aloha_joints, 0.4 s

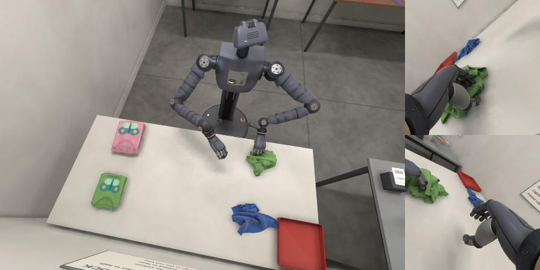R joints 49 32 -50 104 52 -56 7, 582 -34 151, 21 23 -95, 65 70 31, 51, tips 15 14 124, 21 80 125, 4 80 125, -13 81 122, -28 82 109. L joints 63 59 -105 124 -7 -65 100, 492 211 23, 34 0 -94, -94 1 -34, 34, tips 15 -22 124, 21 -71 125, 4 -72 125, -13 -70 122, -28 -72 109. Torso joints 665. Base. Camera 1002 -98 1298, -41 -6 -91, -16 99 1
[1.104, 1.026, -1.836, 2.167, -0.129, -1.133, 1.752, 0.35, 0.015, -0.022, 0.124, 0.021, -0.071, 0.125, 0.004, -0.072, 0.125, -0.013, -0.070, 0.122, -0.028, -0.072, 0.109, 0.855, 0.560, -0.866, 1.809, 0.915, -0.972, 0.126, 0.54, 0.015, 0.014, 0.124, 0.021, 0.080, 0.125, 0.004, 0.080, 0.125, -0.013, 0.081, 0.122, -0.028, 0.082, 0.109, 0.665, 0.000, 0.000, 0.000]

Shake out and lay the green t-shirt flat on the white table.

[1.099, 1.025, -1.837, 2.165, -0.134, -1.133, 1.756, 0.15, 0.015, -0.031, 0.123, 0.021, -0.066, 0.125, 0.004, -0.068, 0.125, -0.013, -0.068, 0.121, -0.027, -0.070, 0.109, 0.855, 0.560, -0.866, 1.809, 0.915, -0.972, 0.126, 0.54, 0.015, 0.014, 0.124, 0.021, 0.080, 0.125, 0.004, 0.080, 0.125, -0.013, 0.081, 0.122, -0.028, 0.082, 0.109, 0.665, 0.000, 0.000, 0.000]
